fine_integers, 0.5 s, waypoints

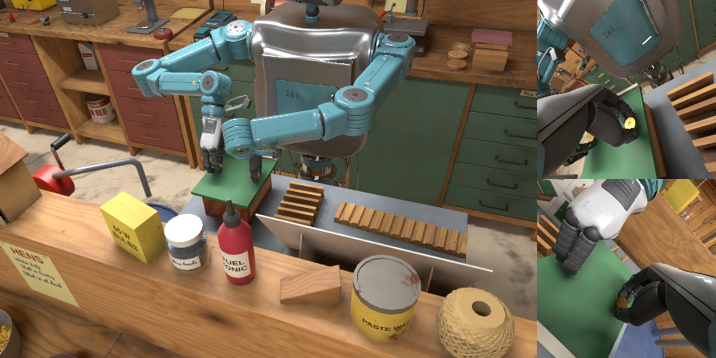R 435 -166 120, 1 1 -100, 100 10 1, 19, tips 14 29 124, 24 63 125, 6 63 125. L 439 -49 119, 0 0 -100, 94 34 0, 19, tips 15 -30 124, 24 -63 126, 7 -64 125. Base. Camera 1220 353 835, -69 -32 -64, -37 93 -6
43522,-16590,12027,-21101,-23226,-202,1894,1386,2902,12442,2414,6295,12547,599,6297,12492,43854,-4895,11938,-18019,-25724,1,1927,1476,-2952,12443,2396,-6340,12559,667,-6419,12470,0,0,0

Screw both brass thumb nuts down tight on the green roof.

43579,-16546,12014,-21215,-23157,-52,2601,1329,2529,12352,2396,6679,12514,594,6622,12492,43886,-4940,11984,-18154,-25645,-100,2636,1531,-2653,12454,2389,-6822,12561,666,-6731,12464,29,-31,-1
